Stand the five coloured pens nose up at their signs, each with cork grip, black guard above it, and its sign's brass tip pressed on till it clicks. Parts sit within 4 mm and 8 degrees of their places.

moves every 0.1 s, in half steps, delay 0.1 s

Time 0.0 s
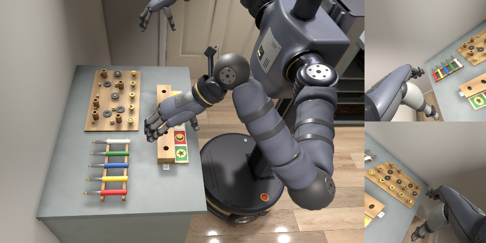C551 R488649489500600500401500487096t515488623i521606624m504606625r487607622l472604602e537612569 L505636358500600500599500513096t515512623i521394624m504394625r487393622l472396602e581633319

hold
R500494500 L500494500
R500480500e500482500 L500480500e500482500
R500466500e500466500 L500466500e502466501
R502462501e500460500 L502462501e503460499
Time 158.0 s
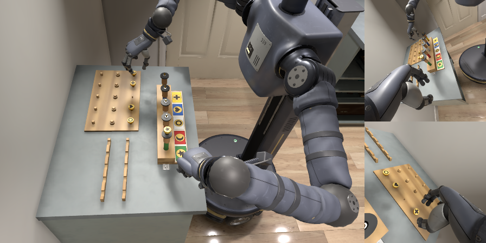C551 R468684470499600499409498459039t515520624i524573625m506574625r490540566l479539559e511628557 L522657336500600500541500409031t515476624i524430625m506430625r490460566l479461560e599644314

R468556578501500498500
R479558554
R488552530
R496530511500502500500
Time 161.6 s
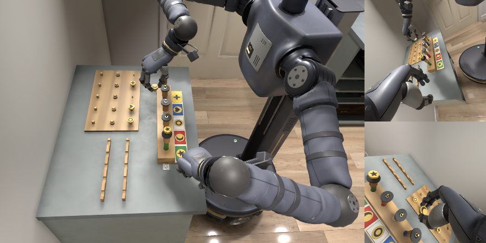C551 R490665423500600501409500459016t515531624i524562625m506562625r490542556l478542551e492618515 L522657336500600499541500409031t515476624i524430625m506430625r490460566l479461560e599644314

R542508409497500501500
R537512426
R528512449
R514508475t500513496i499494498r500501500
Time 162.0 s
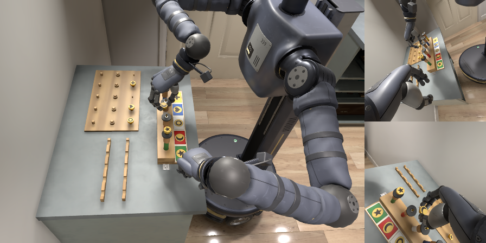C551 R499668405500600500409500459016t515531624i524562625m506562625r490542556l478542551e492619493 L523657335500600500541500409031t515476624i524430625m506430625r490460566l479461560e599644314

Re502494490
R499500502
hold
R503500499
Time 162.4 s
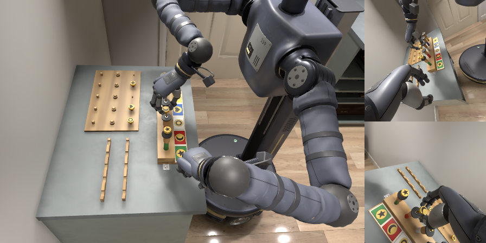C551 R500668403500600500409500459016t515531624i524562625m506562625r490543556l478542551e493620489 L522657336500600499541500409031t515476624i524430625m506430625r490460566l479461560e599644314

R504500495503500499500
R505502493506500500500
hold
R501502498
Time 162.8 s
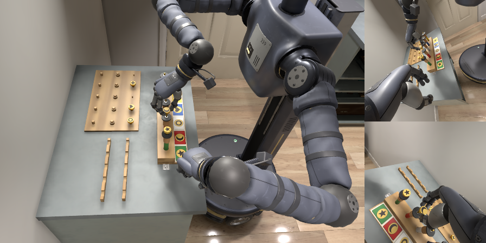C551 R500669402500600502409501459016t515531624i524562625m506562625r490543556l478542551e493619487 L522657335500600500541500409031t515476624i524430625m506430625r490460566l479461560e599644314

R500504500
R501508503
R501508503
R500506500
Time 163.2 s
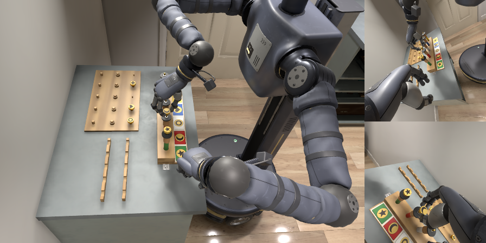C551 R501670402500600502409501459016t515531624i524562625m506562625r490543556l478542551e493620486 L522657336500600500541500409031t515476624i524430625m506430625r490460566l479461560e599644314

Rt500514496i499493498
Rt500515495m500492497
hold
hold
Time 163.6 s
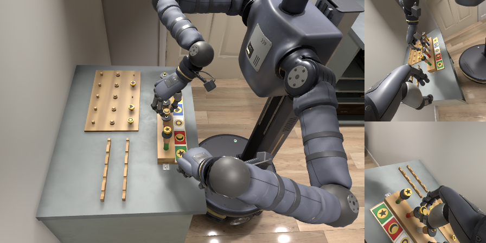C551 R501670402499600502409500459016t514531624i524562625m506562625r490543556l478542551e493620486 L522657336500600500541500409031t515476624i524430625m506430625r490460566l479461560e599644314

R499506502500496500500t502524491i498489496m500488494
R499510502500492500500t504533485i497484494m500484492
R501514503500492500500t504533485m499483492
R501518503500494500500
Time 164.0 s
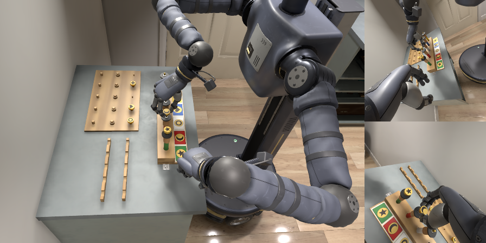C551 R500671402499600502410500456015t514532623i524561625m507562625r490543556l478542551e493620487 L523657336500600500541500409031t515476624i524430625m506430625r490460566l479461560e599644314

R499518502501496498500i498483494
R499518502
R499518502
hold
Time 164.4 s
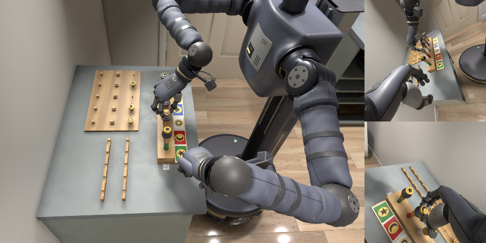C551 R501671402499600501411500454014t515533623i525561625m504562625r490543556l478542551e493621488 L523657336500600499541500409031t515476624i524430625m506430625r490460566l479461560e599644314

hold
R499510502t502526489i496487495m501486494
R500504500t502522492i496489496m501488495
R498504499t501519494i497491497m501489496
Rt501517494i498491497m501491496
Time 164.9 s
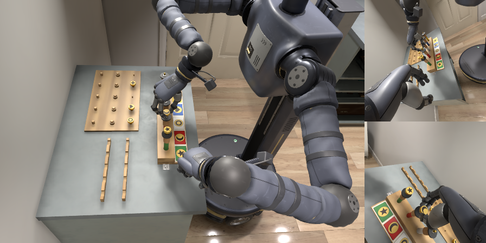C551 R501671402499600502411500454014t514532623i524561625m505562625r490543556l478542551e493621488 L523657336500600500541500409031t515476624i524430625m506430625r490460566l479461560e599644314

Rt501517495i499492498m501491497
Rt501516495i499493498m500492497
Rt500511497i499495498m500494498
Rt500504499i499498499m500498499
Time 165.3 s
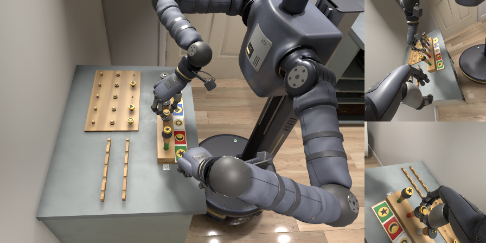C551 R500671402499600502411500454016t514531624i524561625m506562625r490543556l478542551e493621488 L523657336500600500541500409031t515476624i524430625m506430625r490460566l479461560e599644314

Rt500499500i500501500m500501500
Rt500498500i500502500m500502500
Rt500497500i500503500m500503500
Rt500497500i500504500m500504500
Rt500495500i500506500m500505500r500498503l500498504
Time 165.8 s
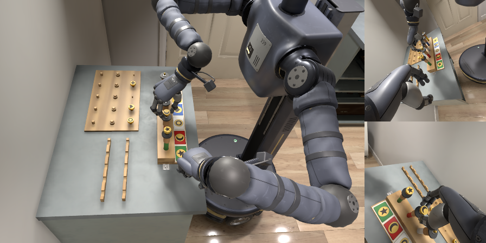C551 R500672402500600502411501454022t514528624i524564625m506565625r490543556l478542551e493621488 L522657335500600500541500409031t515476624i524430625m506430625r490460566l479461560e599644314

Rt501497500r500497504l500499503
Rr500498506l501498505
Rl501500503
R502498501499500502500l500500503
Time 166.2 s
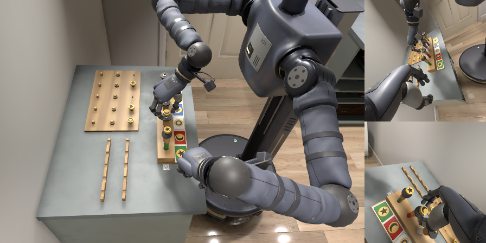C551 R500672402500600502411501453030t515525624i524569625m506570625r490540561l478540556e493622488 L522657335500600500541500409031t515476624i524430625m506430625r490460566l479461560e599644314

R501488503496500505500r500500502l500500502e499488502
R503480503495500507500i499500500r500500502e500482506 Le502496501
R503476503493500508500r500500502l500500501
R504478501493500508500r500500502l500500501
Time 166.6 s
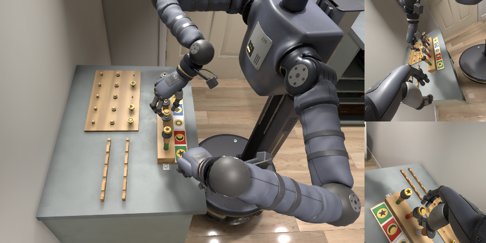C551 R501669402496600499412496454030t515524624i524570625m506570625r490540564l478540558e493619489 L522657336500600500541500409031t515476624i524430625m506430625r490460566l479461560e599643314

R500484500
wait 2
Rl501499501
Rt500503500i500497500m500496500
Rt500510500i500489500m500489500
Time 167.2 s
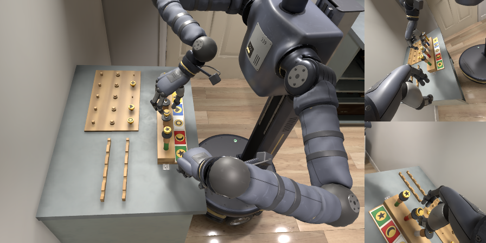C551 R501666402493600497412492454030t515524624i523570625m506570625r490540566l478539559e493618490 L522657335500600500541500409031t515476624i524430625m506430625r490460566l479461560e599644314

Rt500510500m500489500
Rt500509500m500495500
Rt500502500i500496500m500496500
Rt500502500
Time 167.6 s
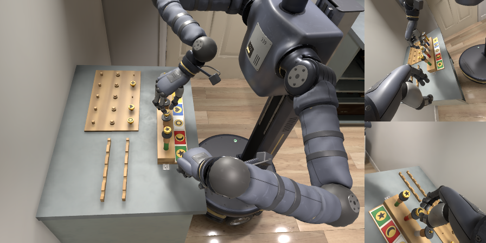C551 R501666402493600497412492454010t515534624i523559625m506559625r490540566l479539560e493618489 L522657335500600500541500409031t515476624i524430625m506430625r490460566l479461560e599644314

Ri500499500m500499500
Rt500506499i500497499m500497499r500500498l500501498
Rt500501500i500499500m500499500r499500500l500501500
Rt500504499i500497499m500497499r500500499l500500499
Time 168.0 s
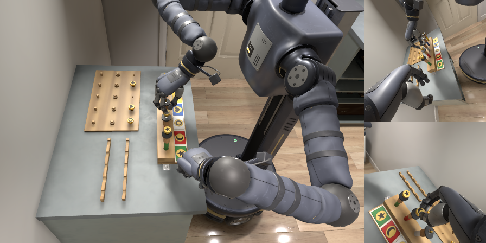C551 R501666402493600497412492454005t515537624i523557625m506557625r490540566l479539559e493618489 L522657335500600500541500409031t515476624i524430625m506430625r490460566l479461560e599644314

Rt500499500i500501500m500499500r500500501l500500501
Rt500498501m500501501
Ri500502501m500502501
Rt500499501
R502506501
R502512501
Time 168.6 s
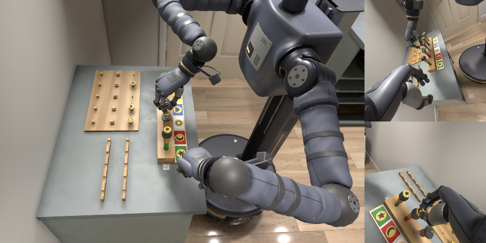C551 R501667402493600497412492454005t515537625i524557625m506557626r490540566l479539560e493618489 L522657335500600500541500409031t515476624i524430625m506430625r490460566l479461560e599644314

R500510500
R500508500
R499510502
R501514503
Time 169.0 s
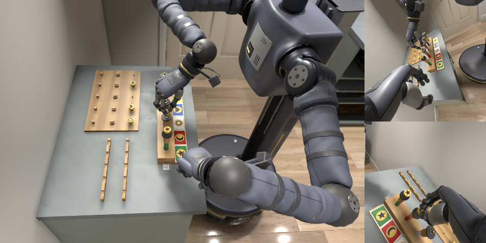C551 R501668402493600496412492454005t515537625i523557625m506556625r490540566l479539560e493619489 L522657336500600500541500409031t515476624i524430625m506430625r490460566l479461560e599644314

R501518503500500500500
R501522503
R499526504
R499530504t500499500
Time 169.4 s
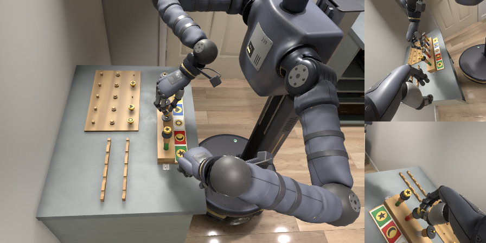C551 R501669402492600495412491454005t515537624i523557625m506557625r490540566l479539560e493620490 L523657336500600499541500409031t515476624i524430625m506430625r490460566l479461560e599644314

R499526504
R500528504
Ri501499500
Rm501501501
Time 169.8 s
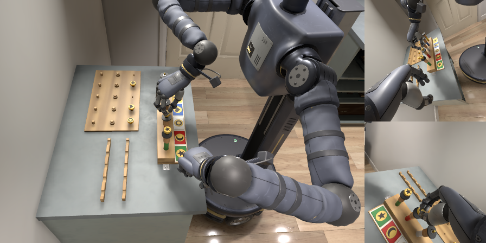C551 R501669402491599495412490454005t515537624i524557625m506556625r490540566l479539560e493621490 L523657336500600499541500409031t515476624i524430625m506430625r490460566l479461560e599644314

hold
hold
R500516500t499489500i501509500m500511501
R498502499t499479499i500520499m501522500
R496494499t499477499i499522499m500524500
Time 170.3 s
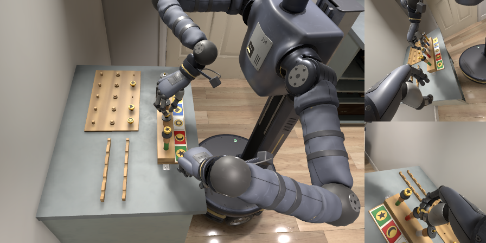C551 R501669402492600496412491454014t515532624i525561625m507561625r490540566l479539560e493621490 L523657336500600499541500409031t515476624i524430625m506430625r490460566l479461560e599644314

R496484500t500490500i499514500m499517500
R486478508t500500501i499501500m499501500e499480513
R466478517501502498500i500496501m499494501 Le502502501
R438494527501504496500m500493500
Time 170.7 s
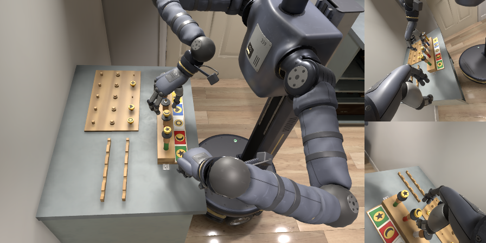C551 R499666403493600497412492454045t515518624i524577625m506579625r490540566l479539560e493618491 L523657336500600500541500409031t515476624i524430625m506430625r490460566l479461560e599644314

R420514535502504494500
R417538536502504494500i500499500
R423552532502504494500
R435568528
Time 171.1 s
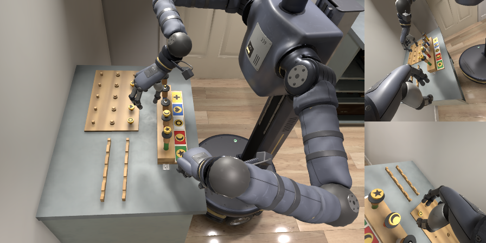C551 R482671410497600498410497457040t515519625i524574625m506574625r490540566l479539560e491620501 L522657336500600500541500409031t515476624i524430625m506430625r490460566l479461560e599644314

R446578524501502498500
R451584522501504496500
R458584520e503538508
R472572513e504532501
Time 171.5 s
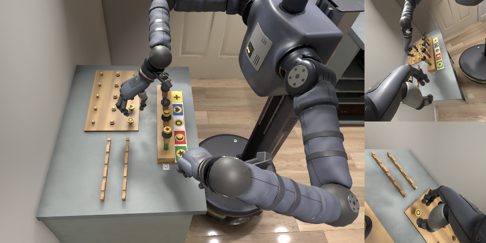C551 R470689416500600500409500459040t515519625i524574625m506574625r490540566l479539560e492630507 L522657336500600500541500409031t515476624i524430625m506430625r490460566l479461560e599644314

R487554506e503526497
R497530501
R500508500500500500500
R500500500
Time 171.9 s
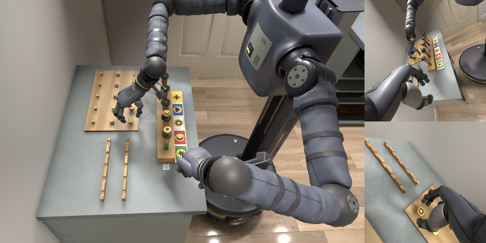C551 R467698417500600500409500459040t515519625i524574625m506574625r490540566l479539560e492635507 L522657335500600500541500409031t515476624i524430625m506430625r490460566l479461560e599644314

hold
R500502500t500505499i500496500m500496500
R499516502t500512499i500488500m500489500
R499528502500502500500t500502500i500499500m499500500
R499520502t501507499i500497499m500498499r500500499l500500499
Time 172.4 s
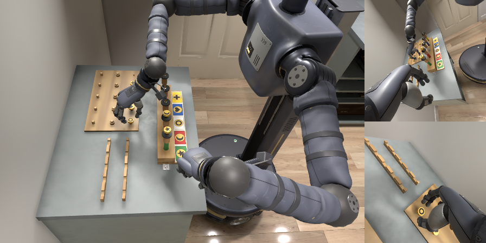C551 R467700417500600500409500459030t515524624i524569626m506569625r490540566l479539560e493636507 L522657335500600500541500409031t515476624i524430625m506430625r490460566l479461560e599644314

Rt500503500i500495500m500495500r500500501l501500500
Ri500495500m500496500r500500501
Rt500502500i500496500m500496500
Rm500499500r500500499
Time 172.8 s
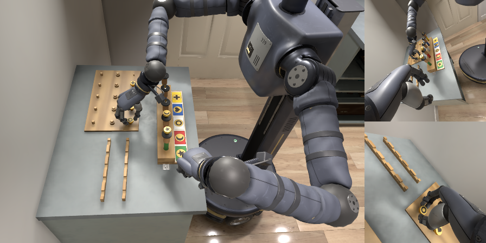C551 R467702417500600500409500460020t515529624i524564626m506565625r490540566l479539559e493637507 L522657335500600500541500409031t515476624i524430625m506430625r490460566l479461560e599644314

Rt501507498i499496499m500497499r500500497l500500498
Rt501506498i499497499m500498499
Rt501506498i499497499r500500497l500500497
Rt501507498i499496498m500497499r500500497
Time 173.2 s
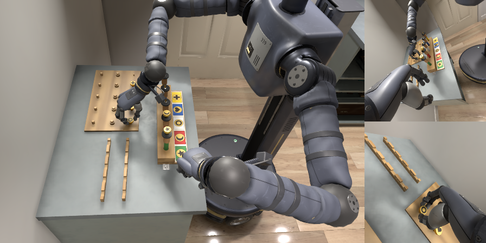C551 R467702417500600500409500460018t515531624i524563625m506564625r490540564l479539558e493637507 L522657335500600500541500409031t515476624i524430625m506430625r490460566l479461560e599644314

R500496500t501509498i499494498r500500497l501500498
R502478501m500496499r500500497l501501498
R504452501t501510498r500500497l500501498
R514428501i499493498m500495498l500500498
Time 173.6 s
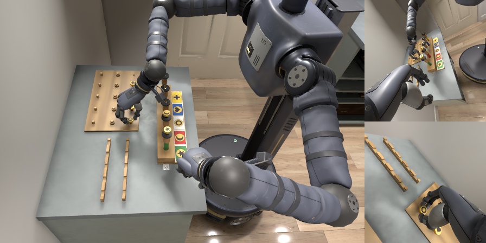C551 R467701417500600500409500460017t515531624i523563625m506563625r490540561l479540555e493636507 L522657335500600500541500409031t515476624i524430625m506430625r490460566l479461560e599644314

R530412501t500511497r500501497l500500498e494448504
R543410504l500501498
R552414503t501513496i499492498m500494498l500501498
R559420504t501514496r500501499
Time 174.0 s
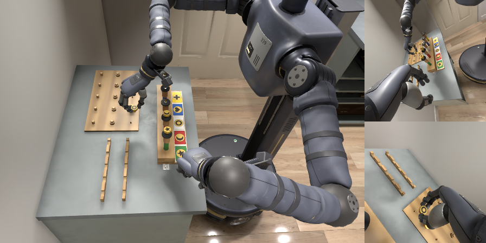C551 R473683418500600500409500459017t515531624i523563625m506563624r490541558l479541552e492627509 L522657335500600500541500409031t515476624i524430625m506430625r490460566l479461560e599644314

R566426502t502515496i499491498m499493498l500501499
R574448497r499501499e499462485
R578474494500498500500r499501499
R566498500
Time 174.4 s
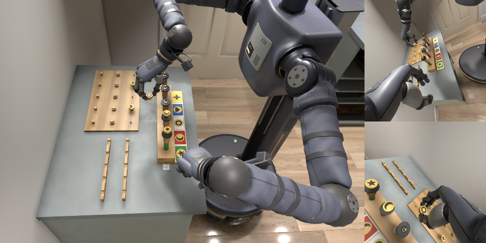C551 R487667418500600500409500460016t515531624i524563625m506563625r490542557l478542551e492618507 L522657336500600500541500409031t515476624i524430625m506430625r490460566l479461560e599644314

R548510510t501511497i499493498m500496498r500501499
R526510510t501508497i499495498m501497498
Rt500507498m501498499
Ri499496499
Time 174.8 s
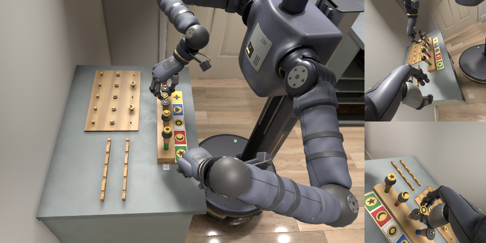C551 R498668419499600500409499459017t515531624i524563625m506563625r490543556l478542551e492618505 L522657335500600500541500409031t515476624i524430625m506430625r490460566l479461560e599644314

Rt501510498i499495499m500496499
R500502500t501510497
R504504501503500499500t501511497i499493498m499494498
R506504502504500500500
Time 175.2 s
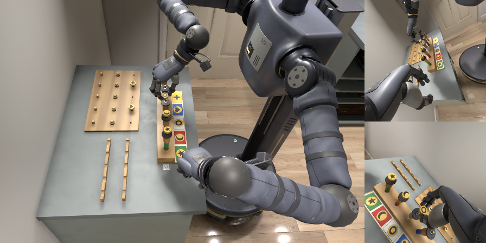C551 R498668419500600500409500459017t515531624i524563626m507563625r490543556l478542551e491619505 L522657335500600500541500409031t515476624i524430625m506430625r490460566l479461560e599644314

R504502501
R502502501
R500504500
R499508502
